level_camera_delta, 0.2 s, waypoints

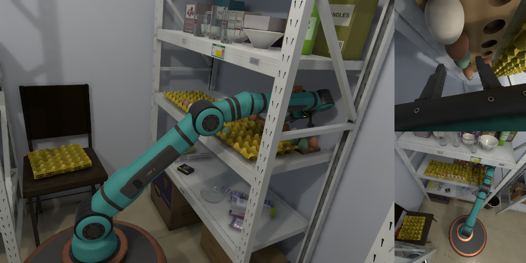R 511 434 1277, -34 71 62, -88 0 -48, 52. Base. Camera 1410, 4 39 92, 99 -10 0

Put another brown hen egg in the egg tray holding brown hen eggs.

R499528500500500500495 B500500500
